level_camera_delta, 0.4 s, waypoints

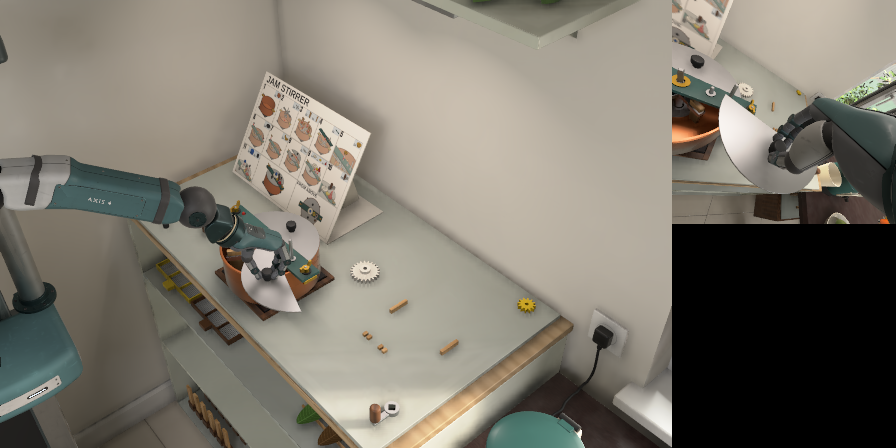R -177 1049 1119, 1 100 0, 97 -1 26, 14, tips 16 30 124, 24 60 126, 6 59 125. Base. Camera 1270, -2 64 77, 100 4 0

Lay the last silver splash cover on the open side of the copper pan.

R457527580501483497486t501523492i497484494m500492497 B500500500
